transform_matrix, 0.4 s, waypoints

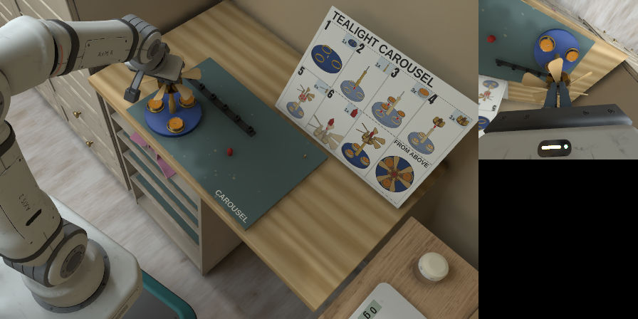R 498 80 175, 40 13 -91, -30 95 0, 5. Camera 3 -403 938, 46 25 -85, 56 -83 7
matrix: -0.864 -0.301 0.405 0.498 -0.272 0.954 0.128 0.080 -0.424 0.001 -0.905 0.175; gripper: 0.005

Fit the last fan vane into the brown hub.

matrix: -0.864 -0.301 0.404 0.499 -0.272 0.954 0.128 0.080 -0.424 0.001 -0.906 0.174; gripper: 0.020
